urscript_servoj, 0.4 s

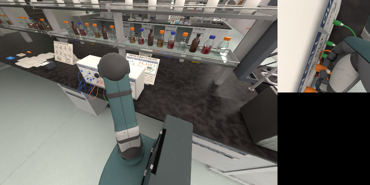R joints 50 19 113 23 152, 429 -432 994, 75 -44 -49, -53 4 -84, 0, tips 16 35 106, 19 56 108, 6 45 63. Torso joints 606. Base. Head -66 46. Camera -27 101 1559, 29 -64 -72, -91 -41 0
servoj([0.8699, 0.3337, 1.9652, 0.3995, 2.6455])
rq_move(255)
set_thumb([0.016, 0.035, 0.106])
set_index([0.019, 0.056, 0.108])
set_middle([0.006, 0.045, 0.063])
set_torso([0.606])
set_base([0.000, 0.000, 0.0000])
set_head([-1.1492, 0.7981])

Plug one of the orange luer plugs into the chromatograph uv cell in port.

servoj([0.8813, 0.3550, 1.9295, 0.4168, 2.6240])
rq_move(254)
set_thumb([0.020, 0.052, 0.096])
set_index([0.023, 0.039, 0.096])
set_base([0.000, 0.000, 0.0002])
set_head([-1.1465, 0.7980])
